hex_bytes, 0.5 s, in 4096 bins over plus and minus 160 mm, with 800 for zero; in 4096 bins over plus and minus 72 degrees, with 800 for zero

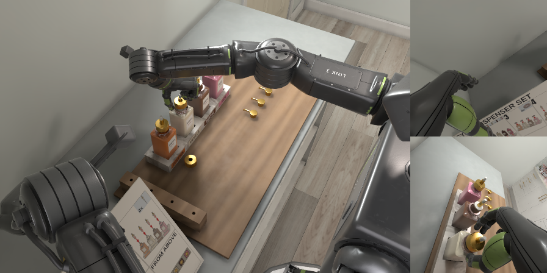R -75 759 736, 0 100 0, 73 0 68, 46, tips 15 16 124, 24 77 125, 6 77 125, -10 40 66, -22 39 59. L -216 509 243, 0 100 0, 86 0 -51, 96, tips 15 12 123, 21 -106 124, 4 -106 125, -13 -107 122, -28 -104 102. Base. Camera 920, -1 78 63, 100 1 0

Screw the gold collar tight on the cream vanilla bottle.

8008097F88067FD6D08578008008008008008008008008008008008008008008007FB800801800800800000800800800800800800800800800800800800800800800800800800
